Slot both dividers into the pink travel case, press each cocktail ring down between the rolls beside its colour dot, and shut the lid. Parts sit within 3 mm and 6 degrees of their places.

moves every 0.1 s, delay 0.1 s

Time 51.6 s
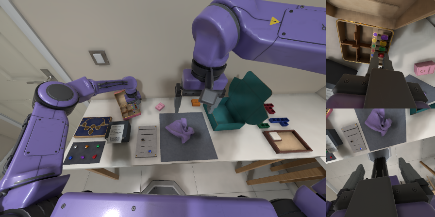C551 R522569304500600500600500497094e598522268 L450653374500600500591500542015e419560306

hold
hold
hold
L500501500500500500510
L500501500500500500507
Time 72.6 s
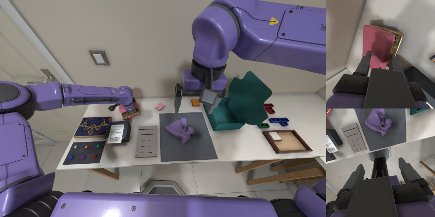C551 R522570304500600500600500497094e598522268 L441644367481589541538545419050e399551295

L503514492499500499500e499507502
L503502492492500496500e495504498
L504491491485500493490
L506484489482500491500
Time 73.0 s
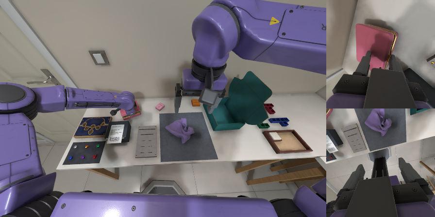C551 R522569304500600500600500497094e598522268 L442648364482591538538542418050e400553296

L506484488481500491474
L505490490482500491500
L502497495483501492486
L499502502484500492500
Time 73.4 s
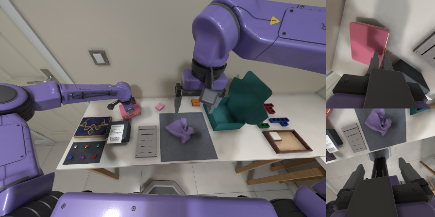C551 R522569304500600500600500497094e598522268 L444643361492598518542520411000e398552295

L497505507484500493500
L496510510488500494500
L497515509
L498517505
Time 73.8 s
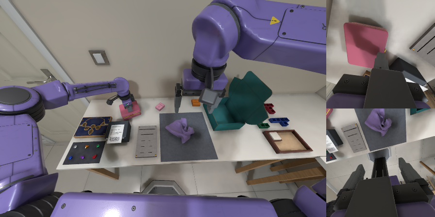C551 R522569304500600500600500497094e598522268 L443645363500600501542501409000e400557297

L499515502499500500500
L499513500
L499512500
hold
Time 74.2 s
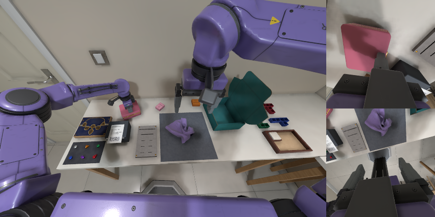C551 R522569304500600500600500497094e598522269 L443649365500600500542500409000e402560300

hold
hold
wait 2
L499495500500500500500e496500498
L500480500500500500540
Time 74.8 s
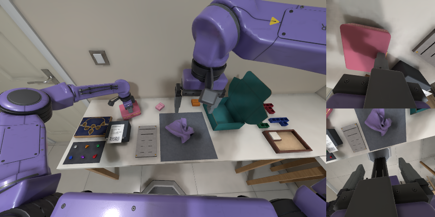C551 R522569304500600500600500497094e598522269 L443649365500600500542500409000e402560300

L501458499500500500540
L503441495500500500540
L509437482500500500540e490469483
L514442470500500500540e487470480
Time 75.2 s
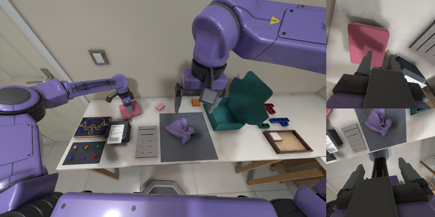C551 R522569304500600500600500497094e598522268 L443639363500600500542500409047e400555297

L518456460500500500519e485474478
L519469458e488478480
L516481463e491485485
L513488473
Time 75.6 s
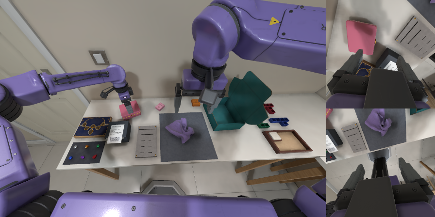C551 R522569304500600500600500497094e598522268 L448623352500600501542501409094e396546290

L508494485
L504498493
hold
hold
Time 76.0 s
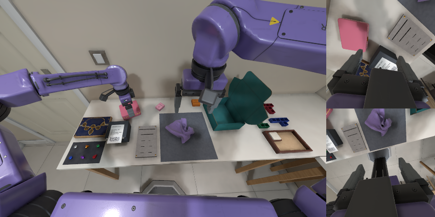C551 R522569304500600500600500497094e598522268 L452619346500600501542500409094e394544288

hold
hold
hold
hold
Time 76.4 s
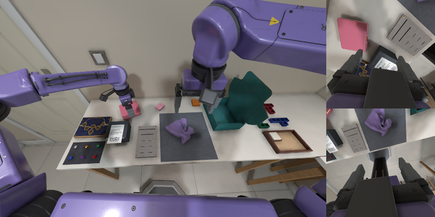C551 R522569304500600500600500497094e598522268 L452619345500600500542500409094e394543288

hold
hold
hold
hold
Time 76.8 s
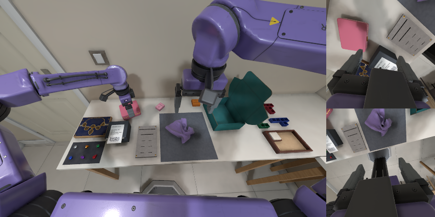C551 R522569304500600500600500497094e598522268 L452620345500600500542500409094e394543288

done
